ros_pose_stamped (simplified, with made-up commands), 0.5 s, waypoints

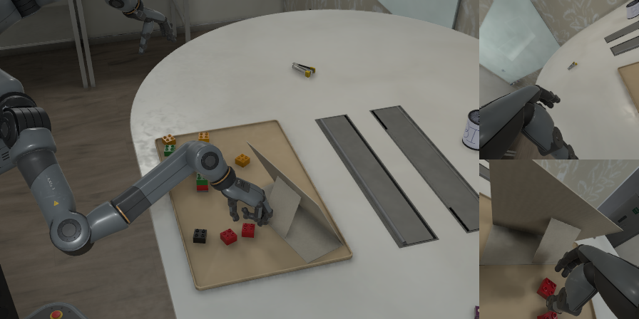R 371 -675 1122, -1 0 -100, 59 -80 -1, 46, tips 16 15 123, 26 78 125, 6 78 125, -13 41 66. L 601 -83 1312, 0 0 -100, -100 0 0, 96, tips 17 13 122, 29 -106 123, 6 -107 125, -18 -107 121. Camera -498 -1458 2225, 57 54 -62, 68 -73 0
right_pose: {position: {x: 0.3707, y: -0.6748, z: 1.1218}, orientation: {x: -0.950, y: -0.312, z: 0.005, w: 0.002}}
right_gripper: {position: 0.0463}
right_thumb: {thumb_x: 0.0164, thumb_y: 0.0153, thumb_z: 0.1234}
right_index: {index_x: 0.0264, index_y: 0.0784, index_z: 0.1252}
right_middle: {middle_x: 0.0056, middle_y: 0.0778, middle_z: 0.1247}
right_ring: {ring_x: -0.0131, ring_y: 0.0406, ring_z: 0.0664}
left_pose: {position: {x: 0.6009, y: -0.0832, z: 1.3121}, orientation: {x: 0.707, y: -0.707, z: 0.000, w: 0.000}}
left_gripper: {position: 0.0960}
left_thumb: {thumb_x: 0.0169, thumb_y: 0.0126, thumb_z: 0.1220}
left_index: {index_x: 0.0291, index_y: -0.1060, index_z: 0.1235}
left_middle: {middle_x: 0.0056, middle_y: -0.1069, middle_z: 0.1246}
left_ring: {ring_x: -0.0180, ring_y: -0.1070, ring_z: 0.1210}

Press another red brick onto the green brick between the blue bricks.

right_pose: {position: {x: 0.3708, y: -0.6748, z: 1.0858}, orientation: {x: -0.950, y: -0.312, z: 0.001, w: 0.003}}
right_gripper: {position: 0.0314}
right_thumb: {thumb_x: 0.0166, thumb_y: 0.0211, thumb_z: 0.1235}
right_index: {index_x: 0.0262, index_y: 0.0722, index_z: 0.1245}
right_middle: {middle_x: 0.0056, middle_y: 0.0719, middle_z: 0.1246}
right_ring: {ring_x: -0.0133, ring_y: 0.0406, ring_z: 0.0665}
left_pose: {position: {x: 0.6003, y: -0.0828, z: 1.3117}, orientation: {x: 0.705, y: -0.709, z: 0.000, w: 0.000}}
